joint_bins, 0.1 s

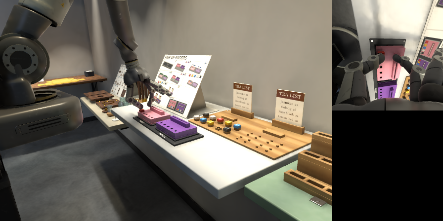R joints 9 32 38 121 -59 39 66, 522 169 61, 19 -4 -98, 96 -19 19, 20, tips 0 -19 171, 30 122 160, 0 24 177, -30 123 158. Torso joints 783. Base. Camera -45 -681 327, 61 74 -29, 76 -65 -7

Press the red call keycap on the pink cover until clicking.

129 126 129 128 130 129 126 57 128 126 128 128 128 128 128 128 128 128 128 128 128 128 128 128
